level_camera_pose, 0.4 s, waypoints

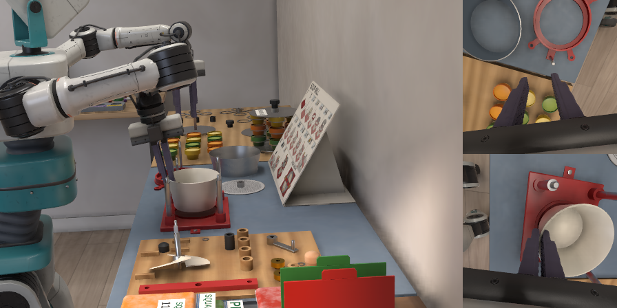R -177 480 1551, 17 99 0, 99 -17 3, 5. L -161 393 1993, 0 100 0, -89 0 -45, 40. Base. Camera 571, -1 26 97, 100 4 0
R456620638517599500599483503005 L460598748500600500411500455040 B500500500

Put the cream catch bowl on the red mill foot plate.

R456622638517599500598483503000
